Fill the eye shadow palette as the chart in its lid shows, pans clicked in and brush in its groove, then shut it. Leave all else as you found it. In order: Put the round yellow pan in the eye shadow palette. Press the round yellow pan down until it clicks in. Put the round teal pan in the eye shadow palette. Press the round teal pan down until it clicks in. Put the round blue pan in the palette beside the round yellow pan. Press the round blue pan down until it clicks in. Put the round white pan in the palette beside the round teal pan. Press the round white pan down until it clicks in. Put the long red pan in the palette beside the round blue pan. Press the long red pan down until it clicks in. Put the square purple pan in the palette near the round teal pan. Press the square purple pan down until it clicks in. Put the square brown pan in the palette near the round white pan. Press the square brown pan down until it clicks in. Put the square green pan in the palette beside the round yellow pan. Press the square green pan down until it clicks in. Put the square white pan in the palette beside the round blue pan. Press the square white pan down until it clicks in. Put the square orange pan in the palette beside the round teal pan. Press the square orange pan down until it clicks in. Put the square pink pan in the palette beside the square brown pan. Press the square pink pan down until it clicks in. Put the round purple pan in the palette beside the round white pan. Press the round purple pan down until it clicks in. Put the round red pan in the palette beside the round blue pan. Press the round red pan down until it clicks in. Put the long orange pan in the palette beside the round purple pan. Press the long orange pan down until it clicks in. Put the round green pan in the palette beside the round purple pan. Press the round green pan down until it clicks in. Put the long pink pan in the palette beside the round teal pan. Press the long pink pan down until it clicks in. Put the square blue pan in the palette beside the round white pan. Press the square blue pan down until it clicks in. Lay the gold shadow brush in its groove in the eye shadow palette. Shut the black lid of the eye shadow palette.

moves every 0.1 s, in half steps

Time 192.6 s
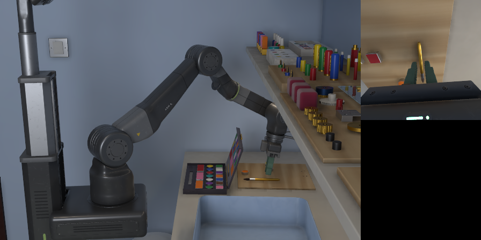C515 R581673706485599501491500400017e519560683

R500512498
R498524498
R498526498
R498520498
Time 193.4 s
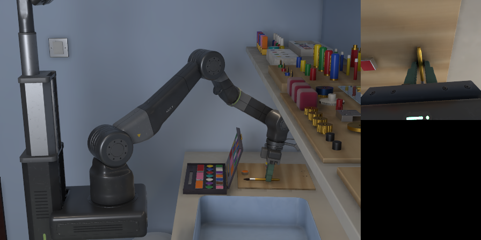C515 R581680706485599501491500400017e521564684

R498498498500500500483
hold
hold
hold
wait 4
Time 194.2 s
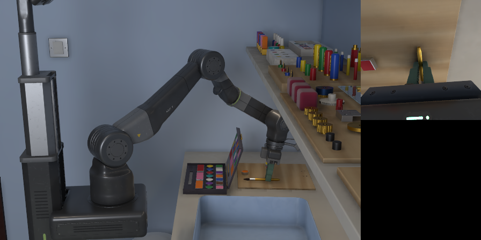C515 R581680706484599501491500400009e521564684

R502476502
R506454509500498500500
R506450537500490500500
R506460570500484498500
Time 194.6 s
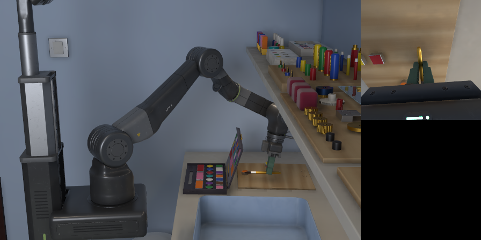C515 R583673709484599501494500400009e519562685

R502472592498480498500
R498484599498476498500
R495492604500476498500
R491496605500476498500
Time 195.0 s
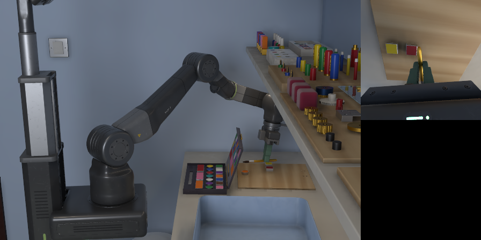C515 R583669731486599497511498401009e516569697

R486498602500476498500
R482502601500474498500
R473502598500472498500
R459502591499470496500
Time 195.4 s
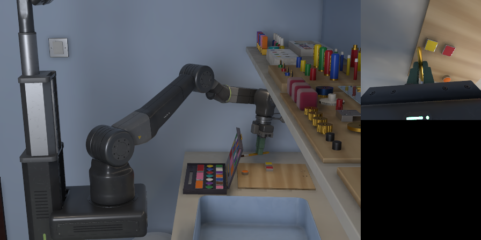C515 R579669754488599493531497405009e513581709

R441498573497468497500
R425494550498466498500
R415492523498464500500
R412490502496464501500
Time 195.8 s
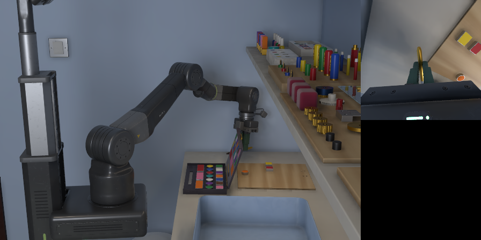C515 R563669767492599488555494416009e502577717

R411488486496464501500
R410488475496464501500
R413490460497464503500
R419492449498464502500
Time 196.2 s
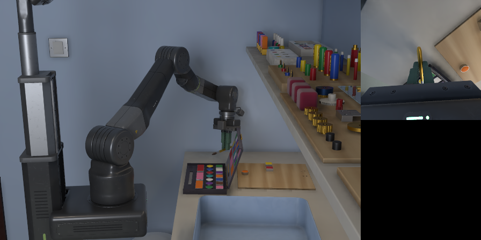C515 R544667762495599483576493435009e490562715

R424494435501464504500
R426494427501464504500
R427496422501464504500
R428500420501464506500
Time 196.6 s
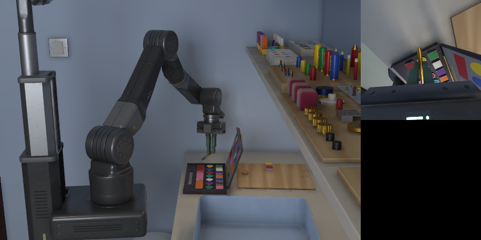C515 R528666746498599484591495459009e481546706

R430504418501466506500
R432508417501466504500
R437518420501468504500
R445528430501472504500
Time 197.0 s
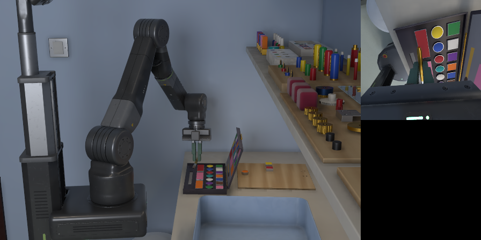C515 R513669729499599484599499484009e474537699

R465534455500482502500
R483534477500492502500
R494522491
hold
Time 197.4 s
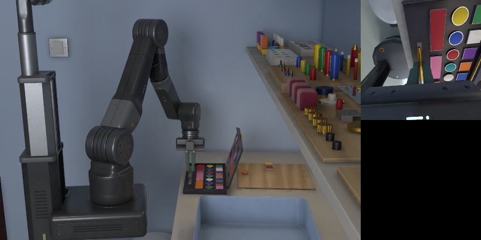C515 R508676722499599485600500493009e473538700

hold
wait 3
R500500500
hold
hold
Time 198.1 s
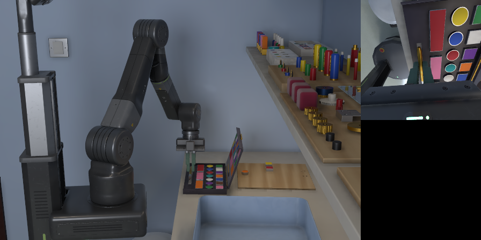C515 R508676722499599485600500492009e474538700

hold
R500506498
R499514496500498500500
R500514498
R500510498
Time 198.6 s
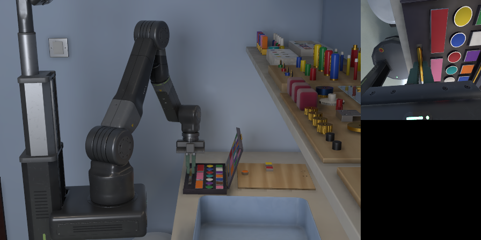C515 R508678722499599485600500493009e474539702

R500506498
R500504498
hold
hold
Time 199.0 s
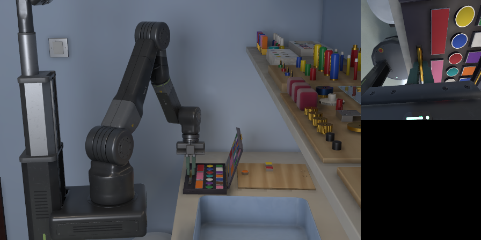C515 R508679722499599485600500493009e475540702

hold
R500496498
R500492498
R500494498500498500500
R502498498500496500500
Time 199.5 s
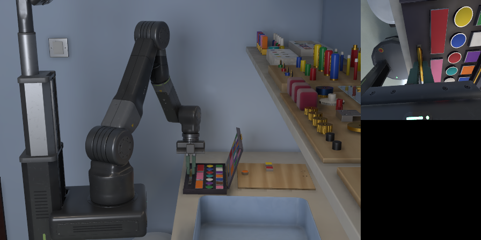C515 R508678722499599485600500494009e475540702

hold
R500502498
hold
R500502498
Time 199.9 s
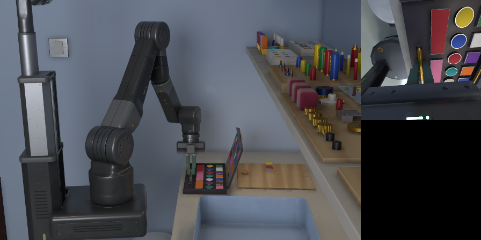C515 R508679722499599484600500495009e475540702

R500502498
hold
hold
R500498498500500500510
R500498498500500500508
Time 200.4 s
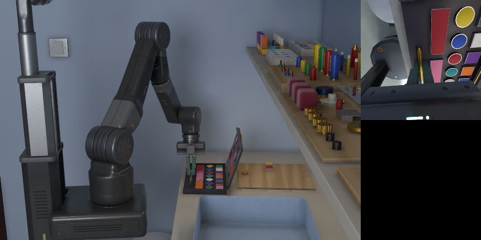C515 R508679722499599484600500495009e475540702

hold
hold
hold
hold
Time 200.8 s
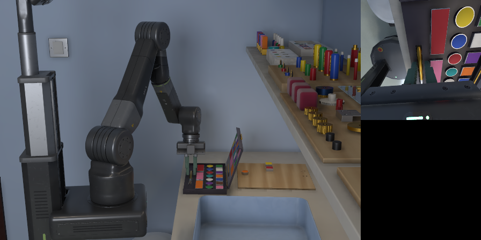C515 R508679722499599484600500495017e475540702

hold
hold
R502476500
R508448498502500498500
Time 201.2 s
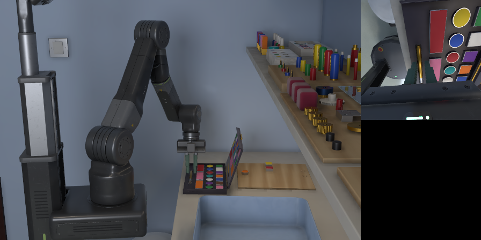C515 R509676722499599484600500495017e474539701

R527430492503500493500
R550422486504500489483
R565422487505500485500
R571424486504500483500
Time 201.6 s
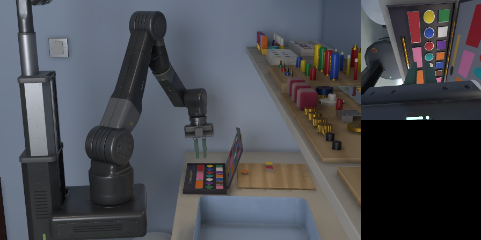C515 R520659720508599488599491495017e472530689

R575426485504498483500
R576426485504498483500
R576428485504500483500
R576428485504500483500
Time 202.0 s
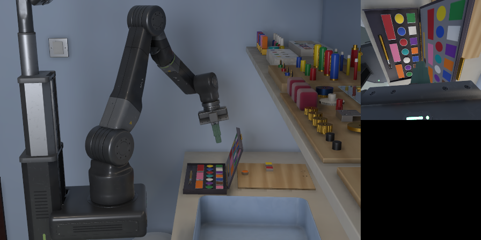C515 R538643717521597491598479495000e472525679

R578432482506500482500
R582438483506500480500
R589456484504500481500
R589478484504500483500
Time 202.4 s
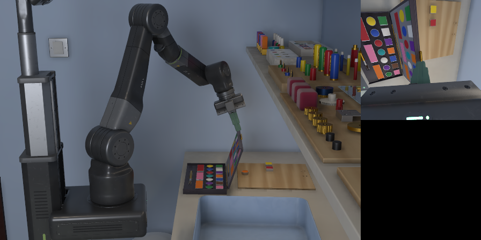C515 R557631714534594495594466494000e474524674

R577512487505500485500
R557540489503500487500
R531550493
R510546498502500498500
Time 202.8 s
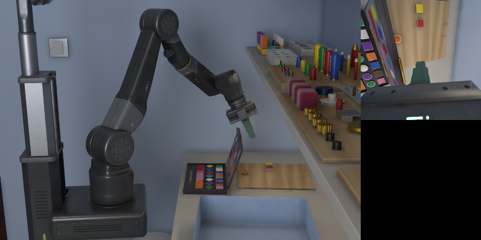C515 R568640712540591496591460493000e482528676

R498528498
hold
hold
hold
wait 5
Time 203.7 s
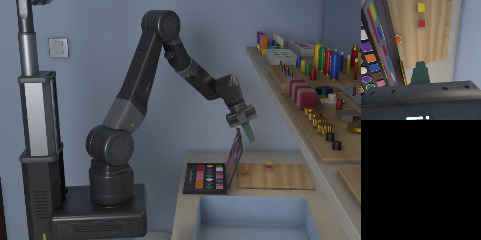C515 R567642712540591497591459493000e483529678

R485494497
R469492499
R453490502
R441490503
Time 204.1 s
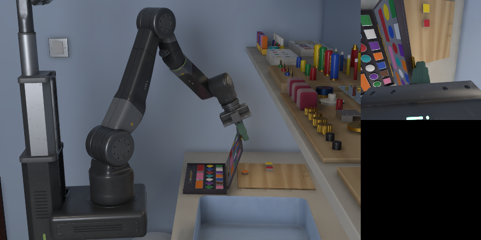C515 R560641712541591497591459493000e479527677

R429492502501500504500
R416496503500500510500
R411496504501500514500
R409498504502500518500
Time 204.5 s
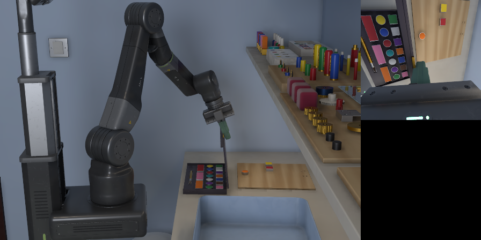C515 R542640714534594498594466493000e470523674

R411508504502500520500
R413520505501500520500
R415532505501500520500
R421542504502500520500
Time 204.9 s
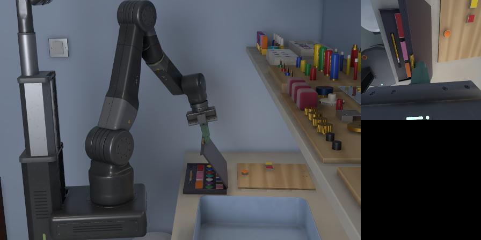C515 R523645715519598498598481493000e464521673

R429552504502500520500
R435560503501500520500
R445568502501500520500
R457570502502500518500
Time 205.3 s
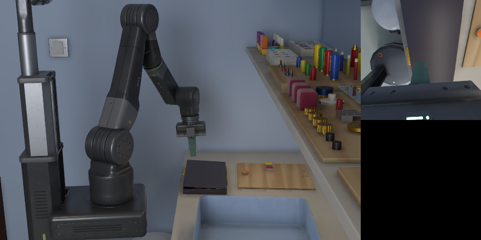C515 R509659716505600499600495492000e466524680

R469566501503500514500
R478556501
R485544499500500502500
R491532498
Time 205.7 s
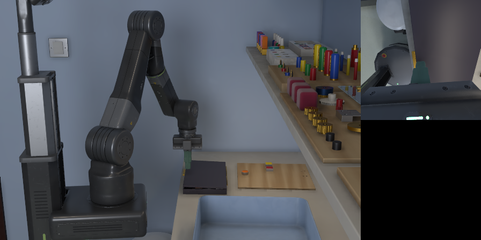C515 R505671716500600500600500492000e470530689

R497522497
R500516498
R500510498
R500506498
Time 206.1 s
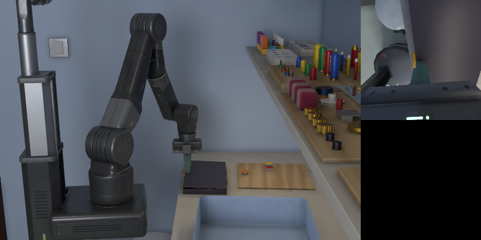C515 R505674716500600500600500492000e472532692

R500508498
R500508498
R500508498
R500508498
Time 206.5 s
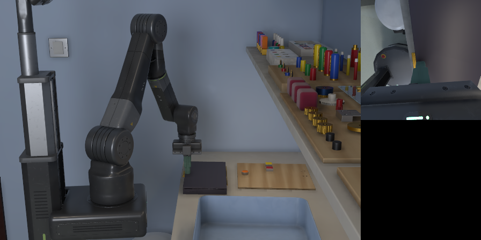C515 R505676716500600500600500492000e473533693

R500510498
R500510498
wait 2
R500502498
R497492497
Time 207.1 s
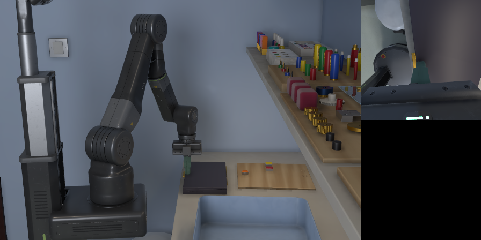C515 R505676716500600500600500492000e473533693

R497476497
R497456495500500500540
R489436486
R479422478
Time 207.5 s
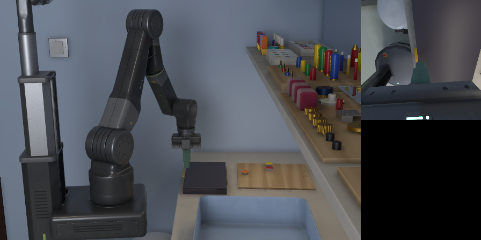C515 R503667715500600500600500492000e468528686

R474420475
R476424475
R481440480
R486458485
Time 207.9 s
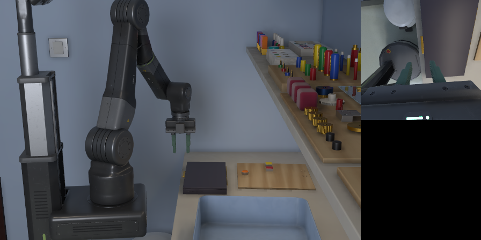C515 R498651710500600500600500492040e458519670

R492478492
hold
hold
hold
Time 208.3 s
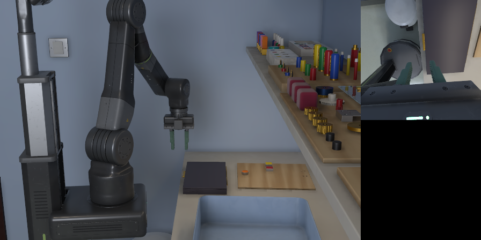C515 R497648709500600500600500492040e456518667

hold
hold
R502500498
hold
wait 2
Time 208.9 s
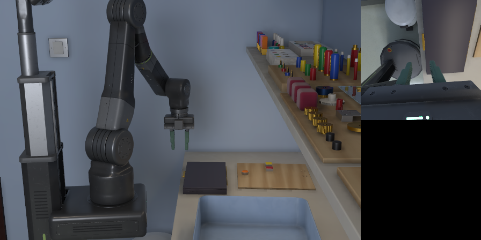C515 R498648709500600500600500492040e456518667

hold
hold
hold
hold
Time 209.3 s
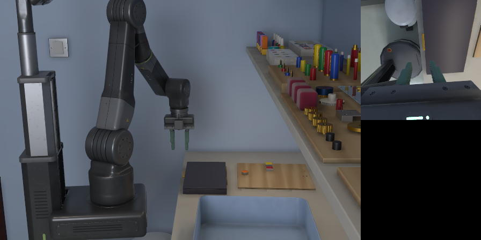C515 R498648709500600500600500492040e456518667

hold
